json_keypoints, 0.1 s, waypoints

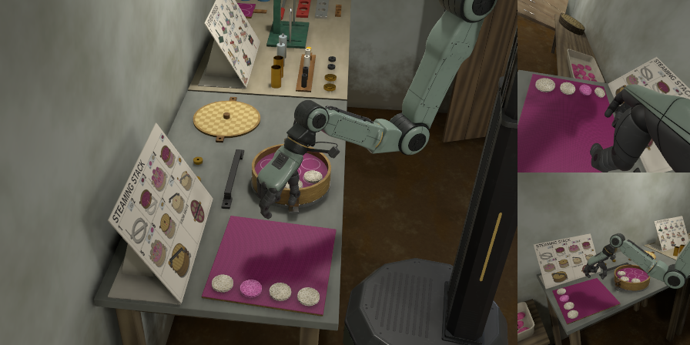R 470 384 129, -1 -1 -100, 56 83 -1, 40, tips 20 15 141, 19 97 142, 8 53 89, -13 49 80. Base. Camera 175 1644 1214, 22 -77 -60, -96 -27 0
{"arm": {"points": [470.9, 384.5, 248.9, 452.9, 358.7, 129.3, 486.8, 408.4, 128.6], "thumb": [19.8, 15.5, 141.2], "index": [19.2, 97.0, 142.5], "middle": [8.0, 52.6, 89.2], "ring": [-13.3, 48.6, 79.6]}, "base": [0.0, 0.0, 0.000]}

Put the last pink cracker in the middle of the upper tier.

{"arm": {"points": [483.5, 479.7, 218.5, 463.7, 457.3, 98.5, 504.0, 501.7, 98.5], "thumb": [19.7, 15.4, 141.2], "middle": [8.0, 52.7, 88.4], "ring": [-13.3, 48.6, 79.4]}, "base": [0.0, 0.0, -0.001]}
